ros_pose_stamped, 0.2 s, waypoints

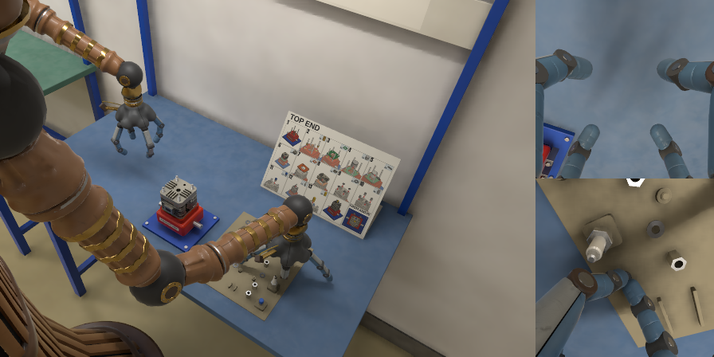R 636 -271 19, 0 0 -100, 74 67 0, 0, tips 0 -8 179, 137 0 165, 1 9 179, -137 0 164. L 500 396 114, 0 0 -100, -1 100 0, 101, tips 0 60 179, 61 0 179, 0 -60 179, -60 0 179. Base. Camera 73 -745 1108, 49 52 -69, 78 -62 9
right_pose: {position: {x: 0.6363, y: -0.2709, z: 0.0186}, orientation: {x: -0.407, y: -0.913, z: 0.000, w: 0.001}}
right_gripper: {position: 0.0000}
right_thumb: {thumb_x: 0.0000, thumb_y: -0.0083, thumb_z: 0.1789}
right_index: {index_x: 0.1368, index_y: 0.0000, index_z: 0.1646}
right_middle: {middle_x: 0.0007, middle_y: 0.0089, middle_z: 0.1790}
right_ring: {ring_x: -0.1371, ring_y: -0.0001, ring_z: 0.1644}
left_pose: {position: {x: 0.4997, y: 0.3962, z: 0.1142}, orientation: {x: 0.005, y: -1.000, z: 0.000, w: 0.002}}
left_gripper: {position: 0.1010}
left_thumb: {thumb_x: 0.0000, thumb_y: 0.0603, thumb_z: 0.1786}
left_index: {index_x: 0.0606, index_y: 0.0005, index_z: 0.1790}
left_middle: {middle_x: -0.0002, middle_y: -0.0603, middle_z: 0.1786}
left_ring: {ring_x: -0.0604, ring_y: 0.0004, ring_z: 0.1788}
base: {forward: 0.0000, left: 0.0000, turn_left: 0.000}

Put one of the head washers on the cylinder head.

right_pose: {position: {x: 0.6364, y: -0.2709, z: 0.0183}, orientation: {x: -0.407, y: -0.914, z: 0.000, w: 0.001}}
right_gripper: {position: 0.0002}
right_thumb: {thumb_x: 0.0000, thumb_y: 0.0002, thumb_z: 0.1740}
right_index: {index_x: 0.1287, index_y: 0.0000, index_z: 0.1696}
right_middle: {middle_x: 0.0002, middle_y: -0.0047, middle_z: 0.1709}
right_ring: {ring_x: -0.1289, ring_y: -0.0001, ring_z: 0.1695}
left_pose: {position: {x: 0.4998, y: 0.3961, z: 0.1143}, orientation: {x: 0.005, y: -1.000, z: 0.000, w: 0.002}}
left_gripper: {position: 0.1008}
left_thumb: {thumb_x: 0.0000, thumb_y: 0.0604, thumb_z: 0.1786}
left_index: {index_x: 0.0615, index_y: 0.0005, index_z: 0.1790}
left_middle: {middle_x: -0.0002, middle_y: -0.0600, middle_z: 0.1786}
left_ring: {ring_x: -0.0605, ring_y: 0.0004, ring_z: 0.1787}
